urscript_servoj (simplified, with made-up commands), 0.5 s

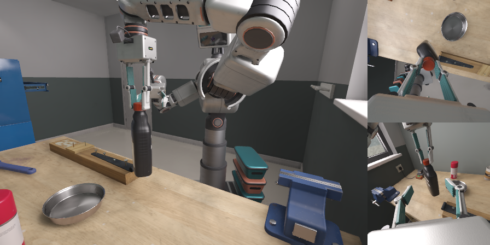R joints 61 -4 -67 108 -136 53 -8, 339 315 295, -6 96 -26, 100 6 1, 98. L joints 20 112 3 120 -104 125 -131, 332 492 320, 0 1 -100, 89 -45 -1, 36. Torso joints 336. Camera 179 1028 395, 3 -97 -24, -100 -4 1
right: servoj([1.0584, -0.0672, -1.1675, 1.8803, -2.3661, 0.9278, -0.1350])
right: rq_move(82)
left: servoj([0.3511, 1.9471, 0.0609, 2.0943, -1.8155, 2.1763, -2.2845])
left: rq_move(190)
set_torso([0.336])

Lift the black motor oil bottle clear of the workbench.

right: servoj([1.0596, -0.0658, -1.1664, 1.8823, -2.3654, 0.9291, -0.1345])
left: servoj([0.0563, 2.0240, 0.3961, 2.1951, -1.6043, 2.0084, -2.2579])
left: rq_move(207)
